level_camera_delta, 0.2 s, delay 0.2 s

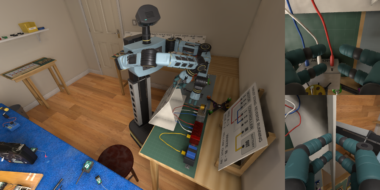R 198 551 784, -51 83 25, -74 -56 37, 0, tips 19 -6 130, 19 6 130, -19 6 130, -19 -6 130. L 330 731 768, -9 99 4, 48 0 88, 18, tips 19 17 109, 19 -17 109, -19 -17 109, -19 17 109. Base. Camera 800, -5 62 78, 100 8 0

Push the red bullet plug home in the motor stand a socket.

R500499500500500500500t500528481i500458458m500459461r500539466 L503520499496500493501t500500500i500500500m500500500r500500500 B500500500
